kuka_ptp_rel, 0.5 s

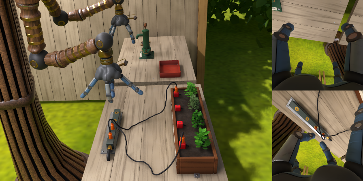R joints 66 -17 -29 129 -9 -112 68, 370 -401 1029, 2 -1 -100, -33 -94 1, 30, tips 0 -25 179, 144 0 159, 0 24 179, -143 0 160. L joints 67 32 -73 102 32 -109 140, 610 368 1065, 0 0 -100, 57 -82 0, 195, tips 0 110 179, 110 0 179, 0 -110 179, -110 0 179. Torso joints 646. Base. Camera 161 -1708 1731, 22 86 -46, 96 -28 -6

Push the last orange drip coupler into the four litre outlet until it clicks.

END
